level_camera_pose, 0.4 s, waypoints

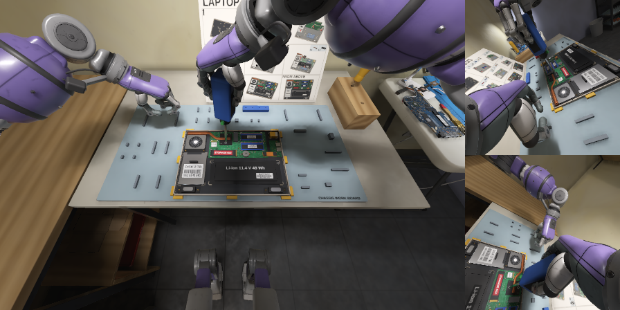R -21 228 278, 5 99 12, -91 -1 42, 38, tips 16 18 125, 20 71 125, 4 72 126, -12 69 122. L -200 342 336, 0 100 0, -99 0 -17, 4, tips 17 -33 107, 18 -61 108, 7 -43 74, -10 -40 66. Base. Head 0 60. Camera 422, 0 87 50, 100 0 0
R495557319505599512409499542038t500500500i500500500m500500500r500500500 L450586334500600500401500483004t500500500i500500500m500500500r500500500 B500500500 E500500

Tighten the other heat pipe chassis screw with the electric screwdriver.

R495556319505599512409499542022t499513498i500493499m500494498r500499500 L450586334500600500402500482004 E495497
